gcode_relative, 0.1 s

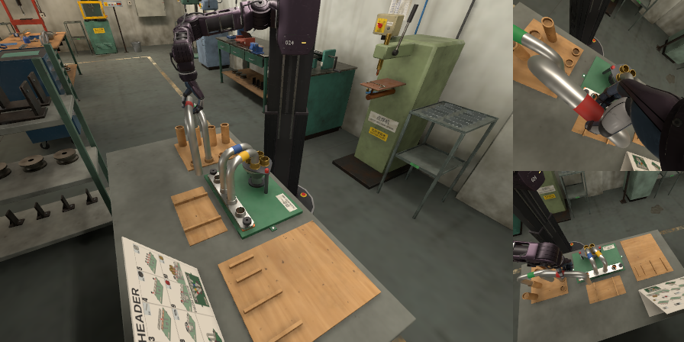R 407 -438 366, 15 -51 -85, -26 81 -53, 28, tips 14 19 105, 18 60 106, 4 60 106, -10 60 102, -22 55 92. Base. Camera 1316 -134 741, -80 -3 -60, -4 100 1

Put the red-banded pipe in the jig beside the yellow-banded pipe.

G91 G1 X15.0 Y13.9 Z3.8 A0.0 B0.2 C-2.0 S13.4
